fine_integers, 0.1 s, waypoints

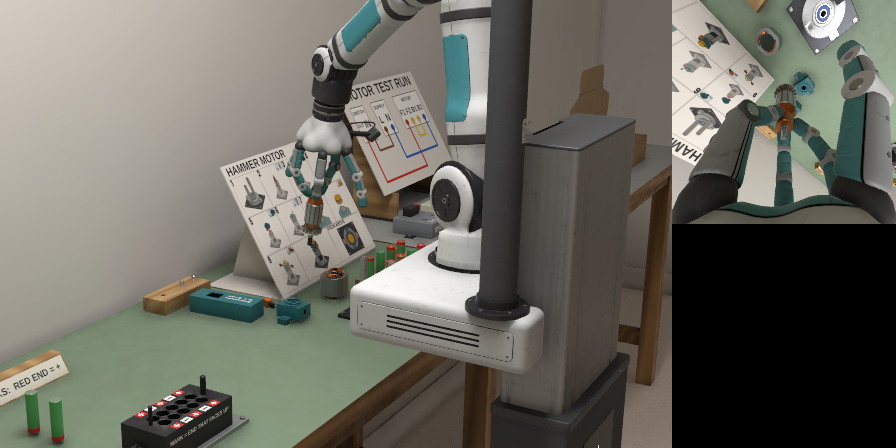R 477 -188 1102, 20 -5 -98, 8 100 -4, 16, tips 0 -15 146, 89 -29 145, 10 13 146, -9 13 146, -89 -29 145. Base. Camera -582 1463 1594, 50 -82 -27, -85 -52 0
47747,-18823,110165,1057,29405,-638,1587,0,-1535,14635,8917,-2889,14496,994,1346,14630,-907,1284,14616,-8919,-2888,14495,0,0,0

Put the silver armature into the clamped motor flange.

41068,-22551,110120,331,30715,-315,193,0,538,13349,8923,-2896,14489,-110,-232,13465,156,-117,13533,-8926,-2896,14487,-30,-70,-3
